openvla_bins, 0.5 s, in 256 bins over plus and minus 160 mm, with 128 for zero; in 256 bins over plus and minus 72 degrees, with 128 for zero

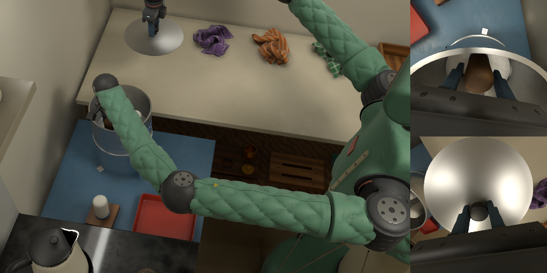R -195 -406 1794, -8 60 80, 30 -75 59, 35. L -342 -40 1719, -7 60 80, -67 -62 41, 59. Camera 1608, 8 -60 -80

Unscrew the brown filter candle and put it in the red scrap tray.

128 128 128 128 128 128 58 128 128 128 126 146 152 138
